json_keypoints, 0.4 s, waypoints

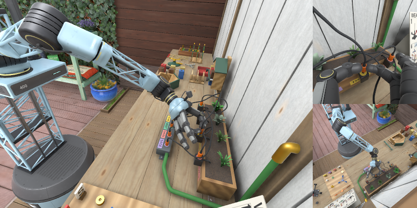R 1079 5 144, 83 -41 -38, -44 -90 0, 8, tips 0 -19 158, 30 95 176, 0 13 160, -30 94 177. Camera 1020 -504 586, -23 79 -56, 95 31 5
{"arm": {"points": [979.6, 54.1, 189.6, 1085.4, 17.2, 144.3, 1072.9, -7.9, 144.3], "thumb": [0.0, -18.7, 158.1], "index": [30.3, 94.5, 176.5], "middle": [0.0, 12.6, 160.3], "ring": [-30.3, 93.7, 176.7]}}

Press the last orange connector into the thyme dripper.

{"arm": {"points": [979.5, 54.6, 187.1, 1083.4, 14.1, 141.8, 1074.5, -3.8, 141.8], "thumb": [0.0, 2.1, 145.3], "index": [30.3, 93.7, 176.4], "middle": [0.0, -18.7, 138.3], "ring": [-30.3, 93.9, 176.6]}}
